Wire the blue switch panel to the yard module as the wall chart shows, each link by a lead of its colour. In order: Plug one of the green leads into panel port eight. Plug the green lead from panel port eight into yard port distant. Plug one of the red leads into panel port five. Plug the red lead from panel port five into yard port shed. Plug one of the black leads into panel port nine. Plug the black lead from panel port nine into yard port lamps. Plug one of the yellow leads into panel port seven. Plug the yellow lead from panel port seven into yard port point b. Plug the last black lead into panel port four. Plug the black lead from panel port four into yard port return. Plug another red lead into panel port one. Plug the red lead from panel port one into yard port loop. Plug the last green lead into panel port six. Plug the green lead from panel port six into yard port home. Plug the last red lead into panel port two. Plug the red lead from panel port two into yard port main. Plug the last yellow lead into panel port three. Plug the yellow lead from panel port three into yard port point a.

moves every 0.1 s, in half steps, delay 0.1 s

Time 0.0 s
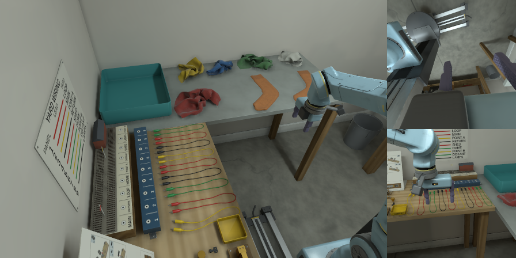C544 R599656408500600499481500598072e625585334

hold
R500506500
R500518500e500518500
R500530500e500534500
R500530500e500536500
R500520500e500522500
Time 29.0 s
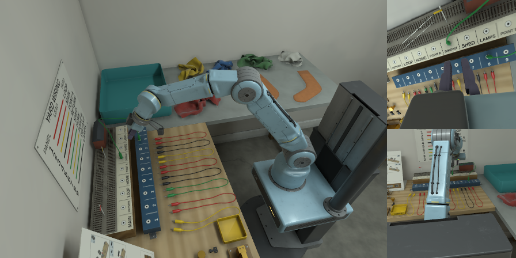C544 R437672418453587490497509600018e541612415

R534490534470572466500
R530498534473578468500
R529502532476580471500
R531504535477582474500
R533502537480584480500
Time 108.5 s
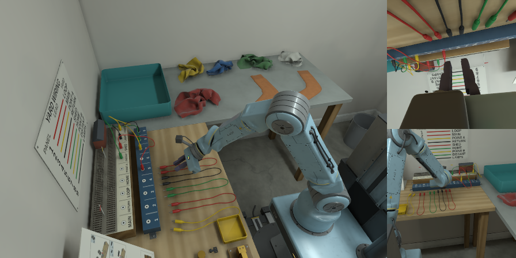C544 R479696396421558482522500403018e561605373

B499509500
hold
hold
hold
hold
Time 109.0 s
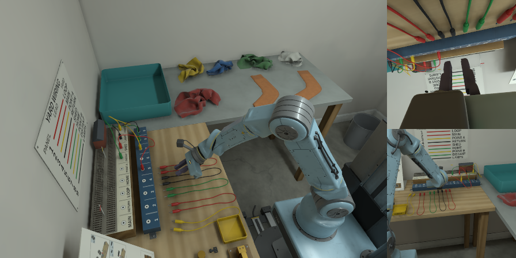C544 R480696393421558482522500403018e562605367

hold
hold
R493510498
R486522497
R476534494498500501500
R469540492496498501500
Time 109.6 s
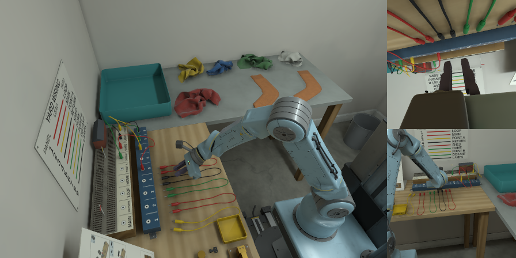C544 R479698392421558482522500403018e560607367

R467546493496498501500
R469546492
R474540493
R476532494
R485524495
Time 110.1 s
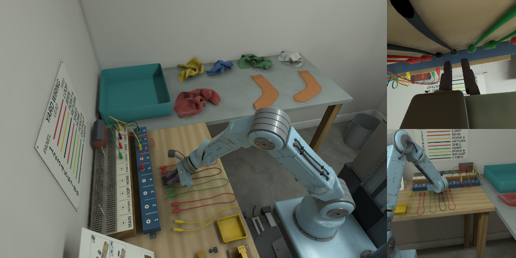C544 R470710390420557480523498403018e548616367

R490514497
hold
R500502500500500500483
hold
R500500500
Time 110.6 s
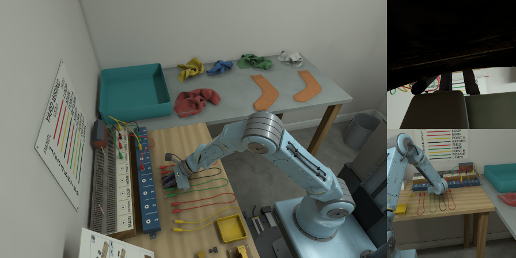C544 R468713390420557480523498403012e545619367

hold
hold
hold
R500498500
R503488492
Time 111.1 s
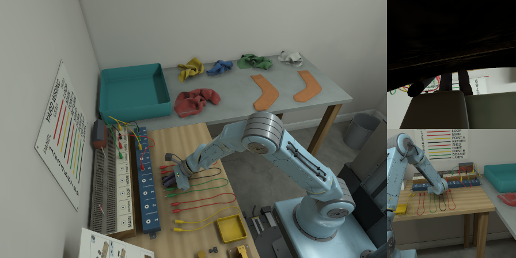C544 R468713390420557480523498403010e545619367

R504476483500500496500
R505474479503500484500
R502476482506500472500e534470494
R501478485511498468500e530472495
R499480487519494471500e516484475
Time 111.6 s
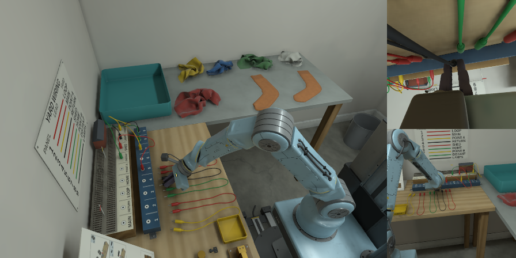C544 R469708385429568482523498403010e551614365

R497482486524488472500e501498446
R497484486530480472500e487514421
R498484488536468471500e479524412
R494484485540456470500e479528427
R492484484542444469500
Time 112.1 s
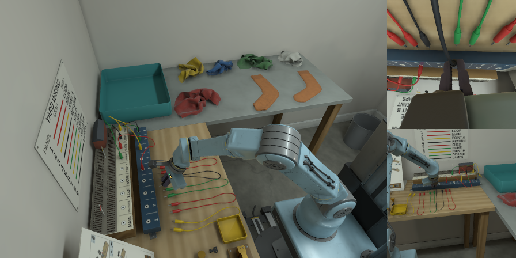C544 R468702381456589493549518415010e550616346

R492486484540436470500
R487486482537426473500
R483488483535420478500
R482488486532418488500
R479490489530416495500
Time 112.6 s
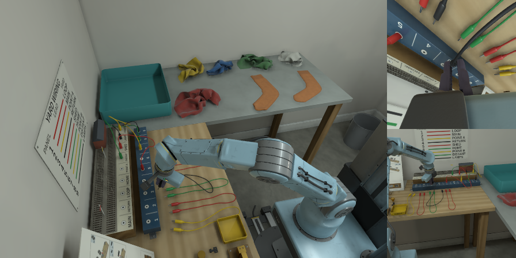C544 R465699377476597503594524475010e546620344

R476490492531416497500
R476492498532418501500
R478492504537422507500
R482494509543428512500
R483496511549430511500
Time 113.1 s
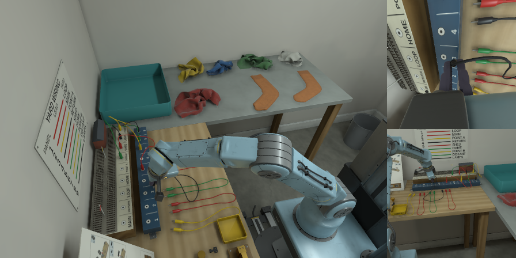C544 R458696377466593515582521554010e547618346

R477498517551438511500
R465500531546452508500
R460504536534470506500
R465510532516486503500
R477512519
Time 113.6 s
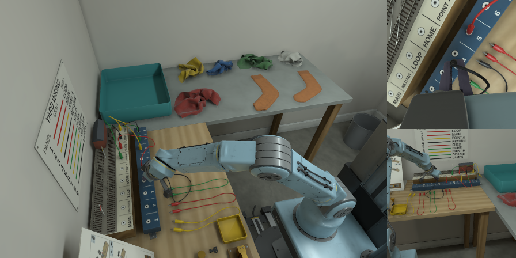C544 R451697384452583530554501584010e546620346

R489508511
hold
hold
hold
R500502500
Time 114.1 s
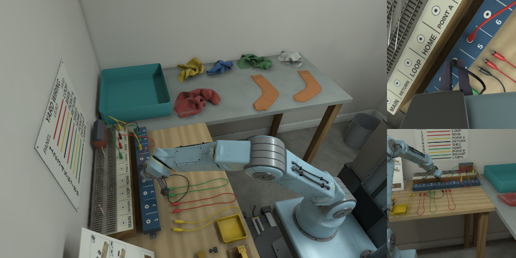C544 R448698386452582529553501585010e543622348

R500506500501500502500
R500510500
R502510499
R499510498
R499510498
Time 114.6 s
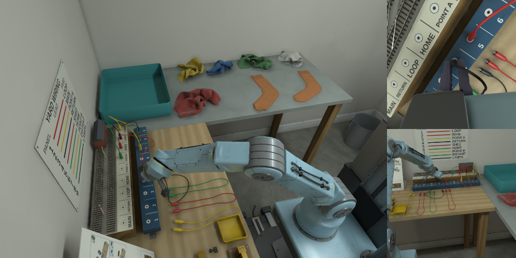C544 R448700386451582530553501585010e543623347

R500510500
R500510500
R500510500
R500512500
R500512500
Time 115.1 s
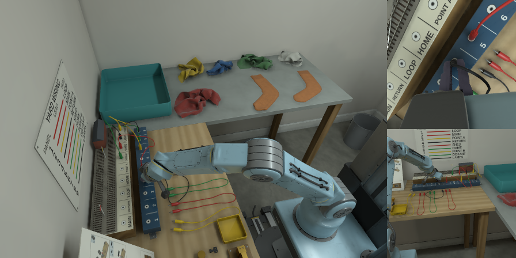C544 R448702386451582530553501585010e542624347

R500516500
R500514500
R500518500
R500520500
R500524500
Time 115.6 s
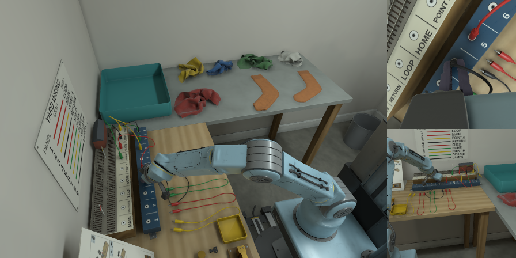C544 R448704386450581530553501585010e541624347

R500526500
R500528500
R500526500
R500532500
R498502501500500500500
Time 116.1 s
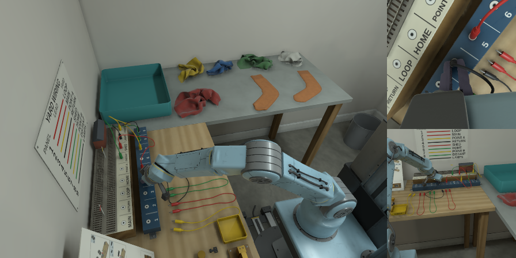C544 R448705386449581531553501585010e541625347

R500502500499500496500
hold
hold
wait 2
R500502500499500498510
R501502502499500498507
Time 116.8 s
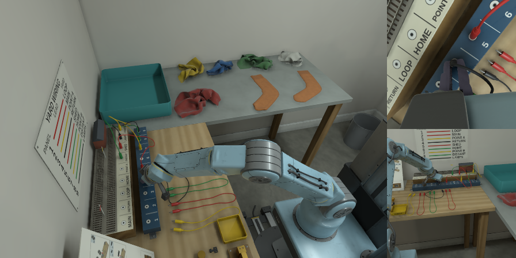C544 R448705386450581530553501585010e541625347

hold
hold
R503500501499502498500
R506494498
R510484492
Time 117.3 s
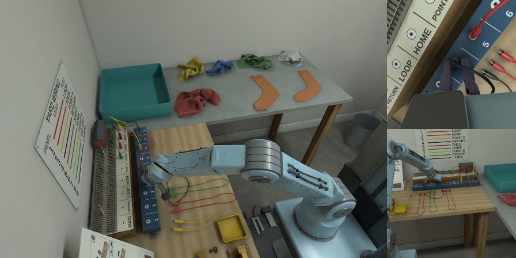C544 R448705385451582530553501585018e541625347

R517460489
R525436488
R532416499498500501500
R536404510496502500500
R534420521481516496500
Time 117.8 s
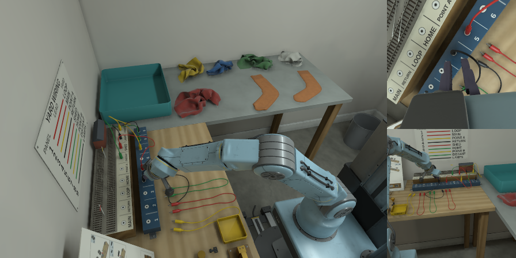C544 R455690384451582529553502585018e552614347

R533446526459536492500
R530472527446552488500
R527484526445562485500
R526494522451568484500
R528498528456574485500
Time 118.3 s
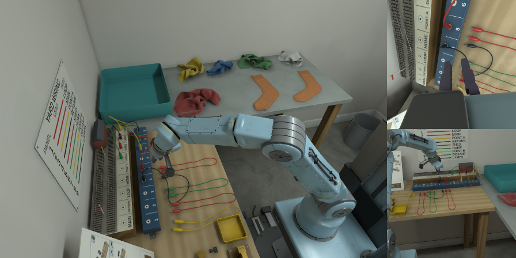C544 R463678390466593513580521556018e553611355

R533500530460582490500
R534504532464584496500
R534510532467586504500
R531514531467584508500
R526522524463578514500
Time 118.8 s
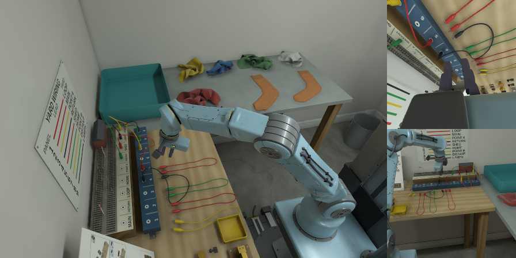C544 R472679399475597497592523468018e552612358

R520528520458570520500
R515530516453560524500
R508532510452552525500
R504536505450542525500
R502538499453528528500e497504542
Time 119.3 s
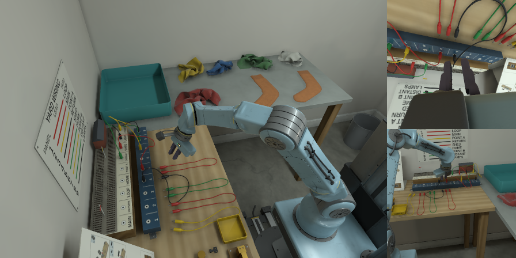C544 R476687403451584479553510415018e556609366

R497544499461514534500
R497550497472506538500
R498548501484502532500
R497540499493500515500
R497526499498498505500
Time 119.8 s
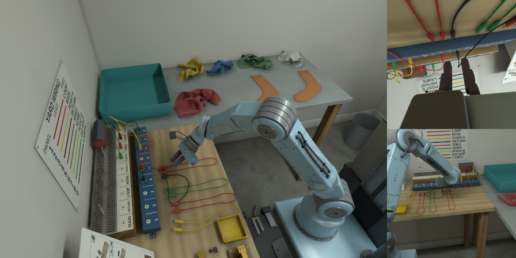C544 R476698403428560465542499409018e553613376

hold
R500500500
R499500498500500500500
R500500500
R500500500
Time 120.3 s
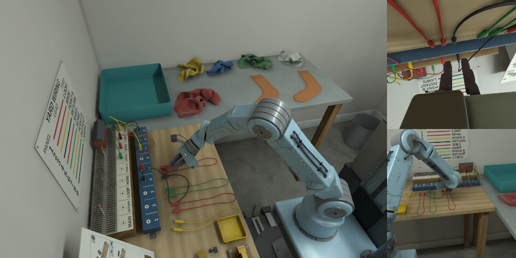C544 R475701402427558464543499410018e551615377

R495506498498504501500
R486516492498508501500
R475528486499512503500
R467536480499518503500
R468538482499516503500
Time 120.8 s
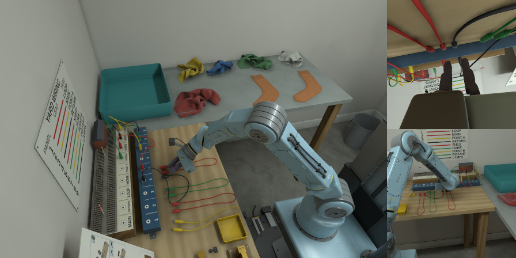C544 R471706400424557469536498407018e549617376

R472536487
R480528493
R487518494
R495508498
R498504501500500500483
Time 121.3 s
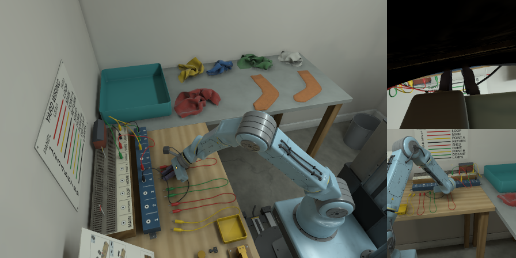C544 R465713398422556473531498405018e542623373

hold
hold
hold
hold
hold
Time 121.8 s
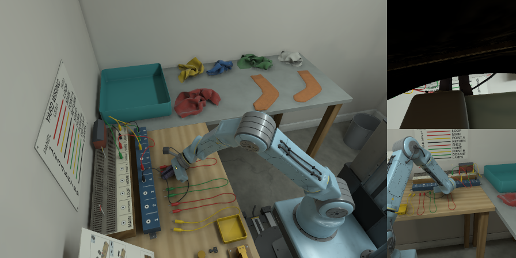C544 R465713398422556473531498405010e542623373

R500498500
R500488500
R500472500
R500444500503500490500
R500418500509500477500
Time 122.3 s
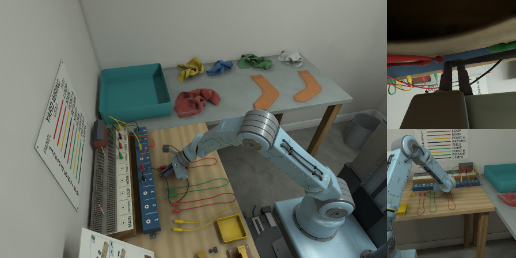C544 R465709398422557473531498405010e544622373

R500410500514496469500e537460452
R498422501520492467500e515482437
R497432497528482468500e501496442
R496436495538468471500
R495442491544454475500
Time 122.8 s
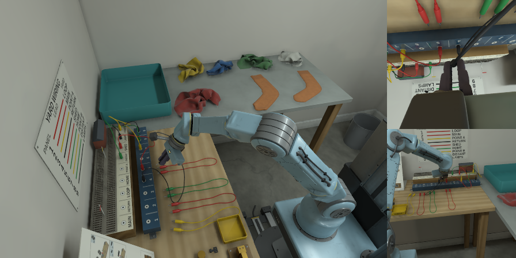C544 R465686397447582481546509412010e550614359

R487450483545440477500
R482458475543432479500
R475470462542426480500
R472480453537420484500
R468490448533416490500
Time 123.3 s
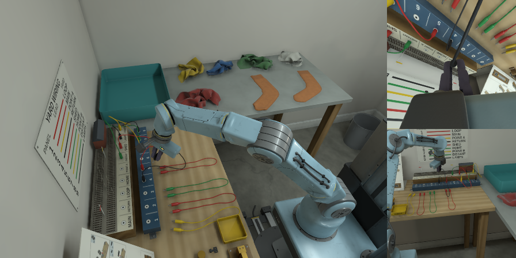C544 R461676390470595490588523458010e547617357

R467496446526416496500
R468496444524414502500
R469496446524412506500
R469496446523412509500
R467498446521414511500
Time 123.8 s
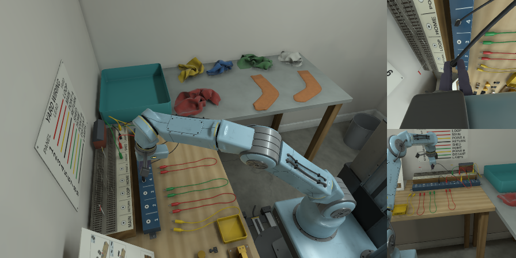C544 R451674374476597493584524548010e542622356

R467498446520414518500
R469498447522416524500
R473496450524420529500
R471502451525422533500
R470514454527426537500
